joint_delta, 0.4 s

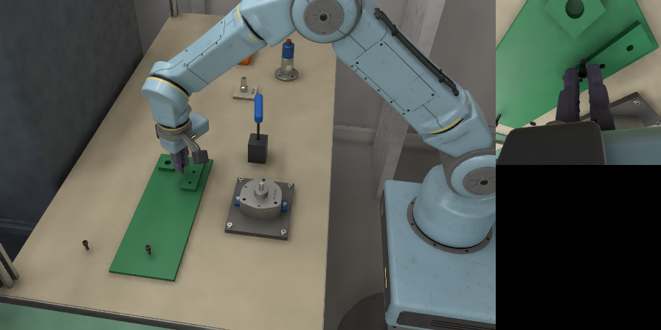R joints -1 42 -3 90 -13 56 13, 628 -7 51, 0 0 -100, -50 -86 0, 9. Torso joints 505. Camera 364 688 727, 12 -72 -68, -99 -17 0

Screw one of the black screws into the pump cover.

R443400495605499496552491
